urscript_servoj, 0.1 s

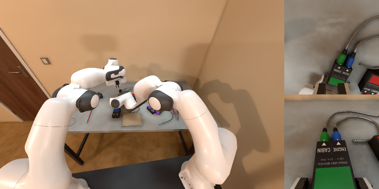R joints 35 48 5 85 -91 37 -63, 704 95 873, 82 -8 -57, -10 -99 -1, 72. L joints 18 51 -1 54 -1 76 -145, 800 132 982, 0 3 -100, 30 -95 -3, 18. Camera -78 -12 1528, 79 -11 -61, -13 -99 0
servoj([0.6112, 0.8329, 0.0856, 1.4883, -1.5906, 0.6498, -1.0916]) # right
rq_move(26) # right
servoj([0.3183, 0.8830, -0.0241, 0.9498, -0.0107, 1.3213, -2.5329]) # left
rq_move(199) # left

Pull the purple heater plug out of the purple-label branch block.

servoj([0.6097, 0.8151, 0.0882, 1.5005, -1.5828, 0.6516, -1.1010]) # right
